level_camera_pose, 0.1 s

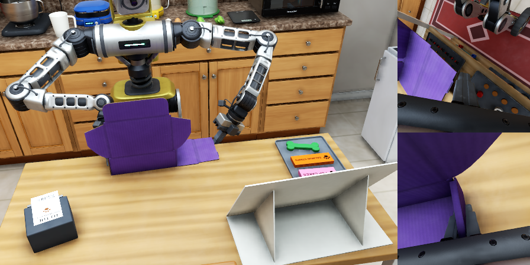R -327 814 991, 9 85 -52, -98 0 -17, 9. L 41 854 1145, -56 82 -10, 74 56 38, 0. Base. Camera 840, -1 57 82, 100 3 0
R418704498509585448402500483009 L510714536444582490574556538000 B500500500

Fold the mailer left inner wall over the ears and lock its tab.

R418704498509585448402500483006 L508709535444582490574555539000
